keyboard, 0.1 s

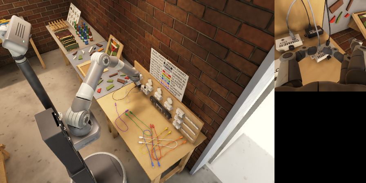R -13 1217 1288, 8 76 64, -51 -52 68, 16, tips 0 -22 159, 30 99 174, 0 17 161, -30 98 175. Base. Camera 2280, 0 74 67, 100 0 0

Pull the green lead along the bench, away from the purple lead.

> a6 r3 s16 k1 q4 l1 z12 thumb 0 1 0 index 0 3 -2 ring 0 5 -4
